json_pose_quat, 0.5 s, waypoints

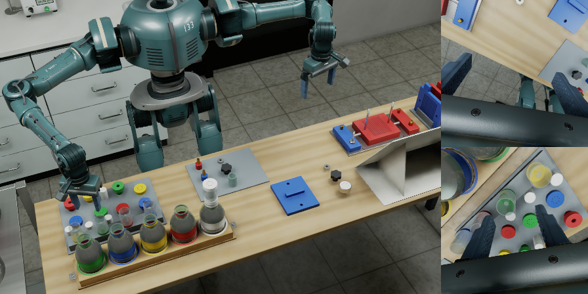R 473 -392 969, 1 0 -100, -46 -89 0, 56. L 371 420 1119, 1 0 -100, 29 -96 1, 110. Base. Camera 1576 -302 2169, -69 22 -69, 33 94 -3
{"right": {"position": [0.473, -0.392, 0.969], "rotation": [0.000, 0.971, -0.238, 0.005], "gripper": 0.056}, "left": {"position": [0.371, 0.420, 1.119], "rotation": [0.003, 0.989, 0.147, 0.004], "gripper": 0.110}, "base": [0.000, 0.000, 0.000]}

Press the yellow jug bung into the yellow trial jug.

{"right": {"position": [0.298, -0.387, 0.882], "rotation": [-0.001, 0.937, -0.349, 0.000]}}
